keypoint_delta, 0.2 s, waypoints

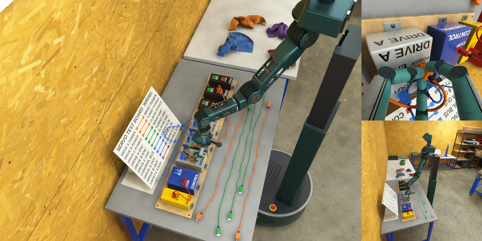R -4 1465 921, -38 80 -47, -64 -60 -49, 10, tips 0 -4 144, 14 8 152, -17 10 152. Base. Camera 1556, -4 78 62, 100 5 0

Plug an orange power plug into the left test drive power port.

R499500501505503500499498496t500499500i501501499m500501500 B500500500
